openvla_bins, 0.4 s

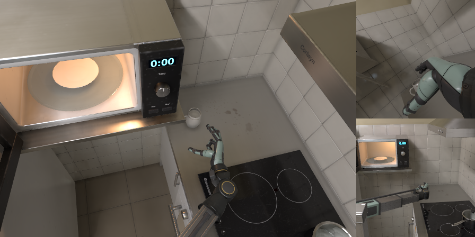R 88 80 1036, -70 -44 56, 65 -72 25, 96, tips 15 -12 123, 23 106 124, 7 106 125, -10 40 66. Camera 1045, 8 -56 -83

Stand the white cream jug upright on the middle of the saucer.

154 109 194 117 103 156 255 128 128 128 128 128 128 128 128 128 128 128 128
